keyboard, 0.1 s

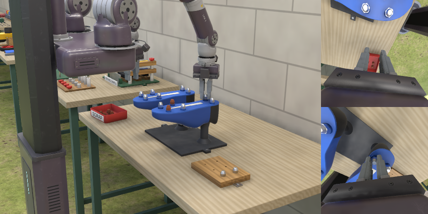R 173 450 1591, 0 100 1, 97 1 -26, 16. L -123 408 1737, 0 100 0, -81 0 -59, 30. Base. Camera 641, 0 30 95, 100 1 0

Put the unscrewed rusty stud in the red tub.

R> q2 z15 L> r1 k1 e1 l1
